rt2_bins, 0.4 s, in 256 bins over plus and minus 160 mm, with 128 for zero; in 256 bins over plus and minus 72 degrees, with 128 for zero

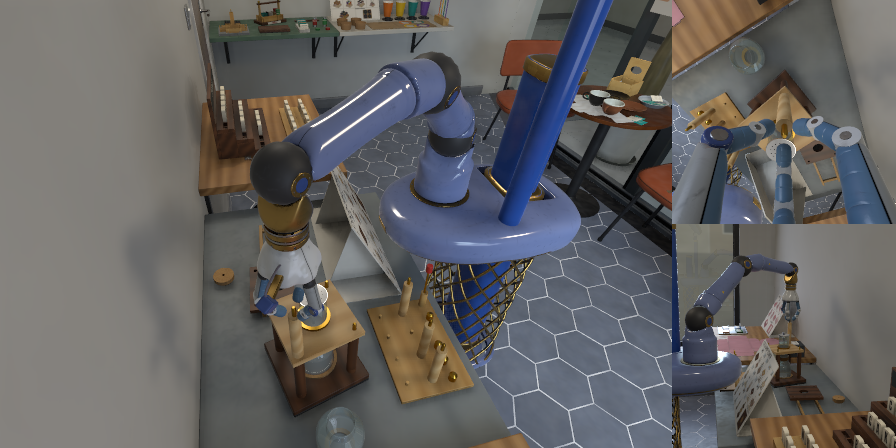R 502 393 317, 0 0 -100, 58 -81 0, 24, tips 0 -19 146, 17 10 146, -18 10 146. Base. Camera 522 784 815, -17 -75 -64, -98 20 2

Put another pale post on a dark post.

0 82 120 135 128 128 128 196 128 126 129 130 129 129 128 128 129 128 128 128
